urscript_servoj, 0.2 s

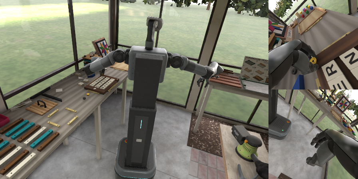R joints -2 73 5 65 108 -92 -101, 371 -617 937, -1 -2 -100, 28 96 -2, 44, tips 17 17 124, 26 77 125, 6 77 124, -13 40 67. L joints -6 60 -4 98 66 -49 -13, 512 477 892, -1 1 -100, -96 28 1, 19, tips 17 -30 123, 25 -65 124, 6 -65 124, -13 -42 57. Torso joints 747. Base. Camera -1212 64 1744, 86 1 -51, 6 -100 8
servoj([-0.0360, 1.2682, 0.0867, 1.1301, 1.8919, -1.6071, -1.7544]) # right
rq_move(139) # right
set_thumb([0.017, 0.017, 0.124]) # right
set_index([0.026, 0.077, 0.125]) # right
set_middle([0.006, 0.077, 0.124]) # right
set_ring([-0.013, 0.040, 0.067]) # right
servoj([-0.1104, 1.0424, -0.0620, 1.7035, 1.1486, -0.8556, -0.2239]) # left
rq_move(204) # left
set_thumb([0.017, -0.030, 0.123]) # left
set_index([0.025, -0.065, 0.124]) # left
set_middle([0.006, -0.065, 0.124]) # left
set_ring([-0.013, -0.042, 0.057]) # left
set_torso([0.747])
set_base([0.000, 0.000, 0.0000])

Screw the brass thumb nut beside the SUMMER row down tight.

servoj([-0.0397, 1.2706, 0.0891, 1.1366, 1.8934, -1.6058, -1.7499]) # right
set_thumb([0.017, 0.016, 0.124]) # right
set_middle([0.006, 0.076, 0.124]) # right
set_ring([-0.013, 0.040, 0.066]) # right
servoj([0.0445, 1.0665, -0.0813, 1.4998, 1.5405, -1.0558, -0.8656]) # left
rq_move(243) # left
set_thumb([0.018, -0.044, 0.119]) # left
set_index([0.024, -0.057, 0.122]) # left
set_middle([0.006, -0.059, 0.122]) # left
set_ring([-0.013, -0.041, 0.057]) # left
set_torso([0.746])
